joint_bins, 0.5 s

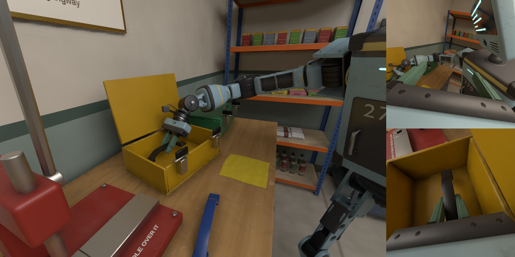R joints 78 55 -69 68 -83 43 -30, 653 -401 60, 60 36 -71, 52 -86 0, 24. L joints 76 21 -14 105 -51 84 -26, 349 85 474, -41 -91 -7, -91 42 -5, 110. Torso joints 492. Camera 748 196 390, -31 -87 -38, -94 34 -2

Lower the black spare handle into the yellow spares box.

122 123 124 120 135 118 117 0 128 128 128 128 128 128 128 255 128
